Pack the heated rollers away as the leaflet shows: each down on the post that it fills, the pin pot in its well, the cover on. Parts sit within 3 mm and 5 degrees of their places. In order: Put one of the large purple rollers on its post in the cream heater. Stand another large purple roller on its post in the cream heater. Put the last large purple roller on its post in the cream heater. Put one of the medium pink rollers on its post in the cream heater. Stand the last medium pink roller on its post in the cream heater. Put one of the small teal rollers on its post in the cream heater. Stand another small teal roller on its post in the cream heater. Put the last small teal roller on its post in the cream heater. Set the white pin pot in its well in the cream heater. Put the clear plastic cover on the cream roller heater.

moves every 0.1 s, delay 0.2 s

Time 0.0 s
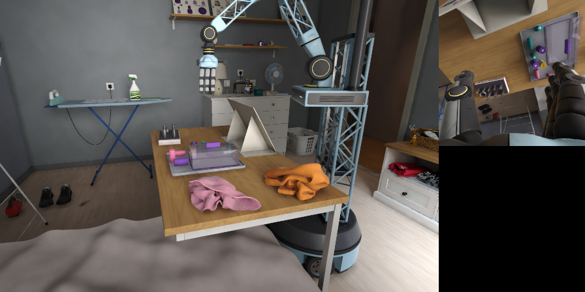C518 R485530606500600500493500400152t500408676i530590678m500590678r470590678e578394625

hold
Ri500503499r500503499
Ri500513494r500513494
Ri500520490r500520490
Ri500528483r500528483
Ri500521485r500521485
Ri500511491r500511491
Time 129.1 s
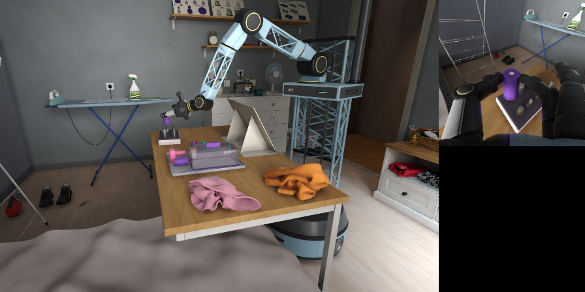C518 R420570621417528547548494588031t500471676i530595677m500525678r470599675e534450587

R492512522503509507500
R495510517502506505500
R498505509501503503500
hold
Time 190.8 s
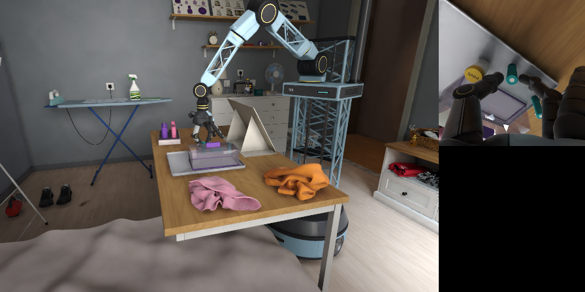C518 R478600574500600500565500576031t500471675i530622660m500525678r470622659e550440572

Ri500503497r500504496
Ri500503497
Rt500503500i500505495m500497500r500503497
Rt500506500m500493500
Rt500509500m500490500
Rt500504501i500505495m500499500
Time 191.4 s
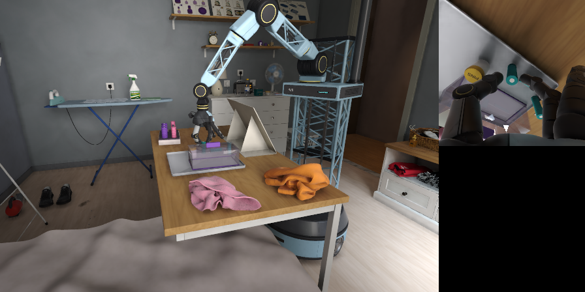C518 R478600574500600500565500576033t500471675i530619662m500527678r470622660e549440572

Rt500503499i500504496m500494498r500502498
Rt500507497i500501499m500487495r500499501
Rt500512495i500497502m500479492r500495504
Ri500495504m500481493r500493505
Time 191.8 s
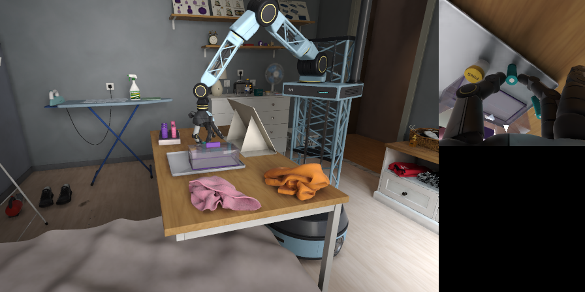C518 R478600574500600500565500576023t500476676i530619662m500522678r470621660e549440572

R500497500t500512496i500495504m500481493r500492506
R501491500i500497502r500492506
R498482503i500498502r500492505
R493474509i500498501r500495503
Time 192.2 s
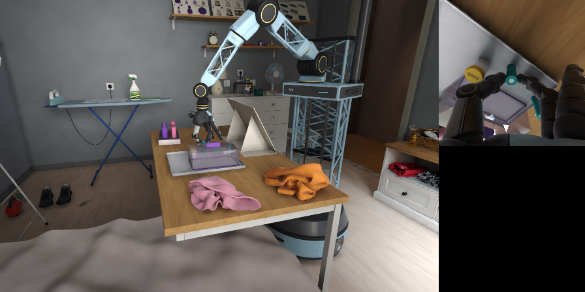C518 R478599574500600500565500576019t500477675i530611668m500519677r470613667e550439572

R486469518
R480465526i500499501r500495502
R475466532
R472467535r500494503
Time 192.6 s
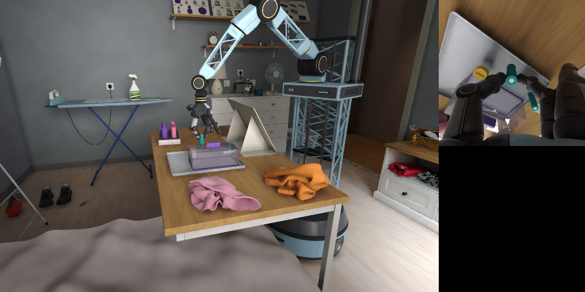C518 R475590577500600500565500576019t500477675i530606672m500519677r470606671e552434574

R471470536r500493503
R470472537
R469474539
R468477539
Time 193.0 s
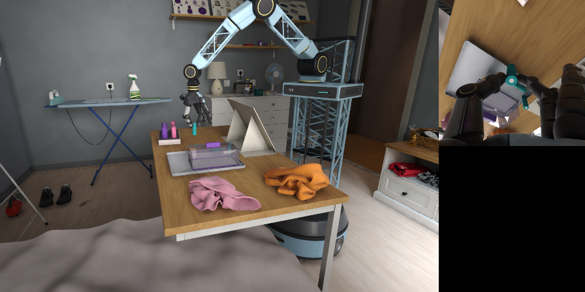C518 R463576592500600500565500576019t500477675i530608670m500519677r470598675e549430582

R468480540
R468482541
R467486542
R466491542
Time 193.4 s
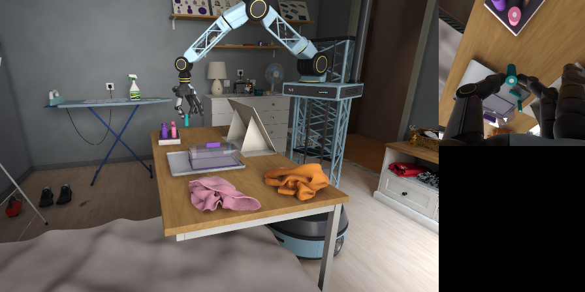C518 R452568605500600500565500576019t500477675i530608670m500519677r470596676e544430591

R466498542
R466506542
R470514538
R476521531
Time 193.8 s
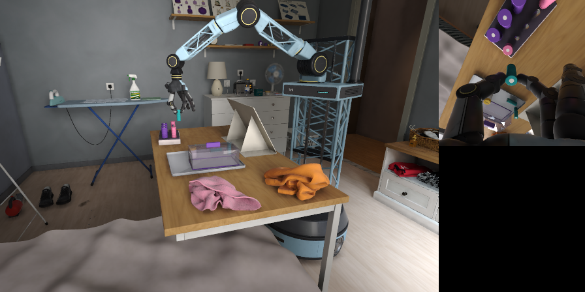C518 R438564622501600500565500576019t500477675i530608670m500519677r470595676e535436602

R483522521
R489519513501499501500
R494512507
R498505502500500501500
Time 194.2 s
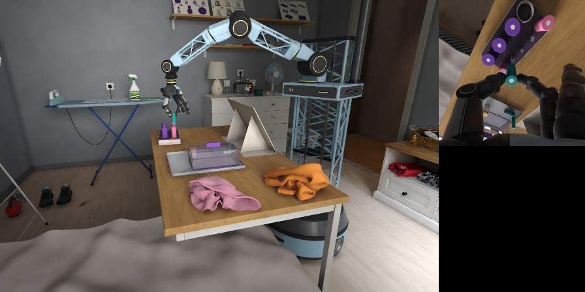C518 R427572635501600500565500576019t500477675i530608670m500519677r470595676e526448611

hold
hold
hold
R501504500501500499500
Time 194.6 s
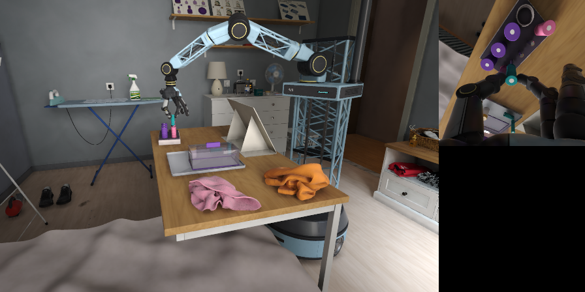C518 R426574637500600500565500576019t500477675i530608670m500519677r470595676e525451612

R501507500502500498500
R500510500
R499509500
R500509501
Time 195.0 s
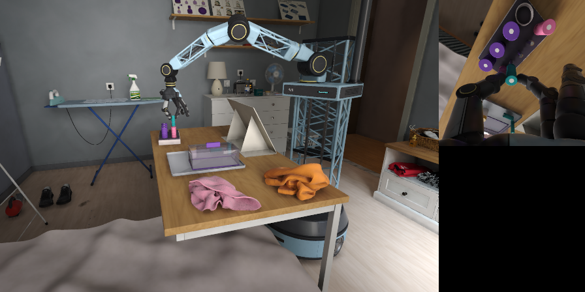C518 R426576636502600502565498576019t500477675i530608670m500519677r470595676e524452611

R501510500
R501514500
R500518500
R500522500
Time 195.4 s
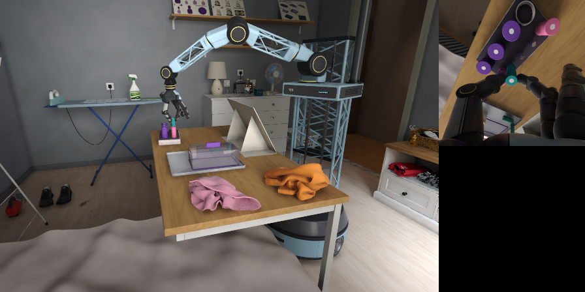C518 R426579637502600502565497576019t500477675i530608670m500519677r470595676e523455611

R500523499
R500519500
R500514500
R500507500
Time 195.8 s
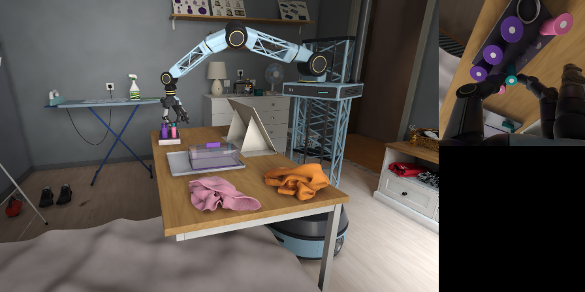C518 R426588636502600502565497576019t500477675i530608670m500519677r470595676e522460612

hold
hold
hold
Rt500509497m500486495
R500500500t500503499m500495498
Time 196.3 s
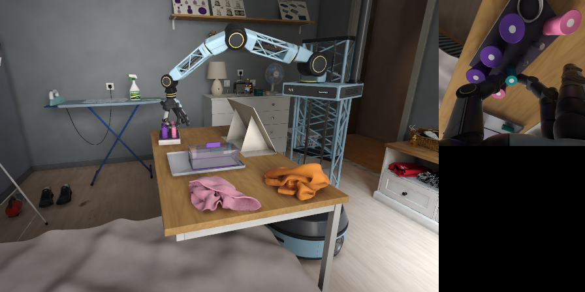C518 R426591636502600502565498576019t500477675i530608670m500519677r470595676e521462612

Rt500499500m500501500
hold
Rt500499500
Rt500499500m500500499
Rt500497500m500502500
Rt500495500m500504500
hold
Rt500498500i500507495m500504500r500513493
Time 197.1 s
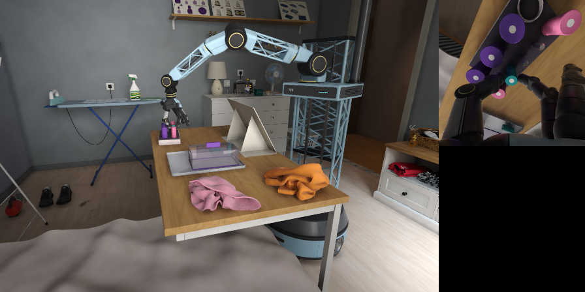C518 R426591636502600502565497576025t500474675i530608670m500522677r470595676e521462612

Ri500512491r500520489
Ri500512491r500520488
R500499500t500499501i500510492r500516489
R500496500r500510492
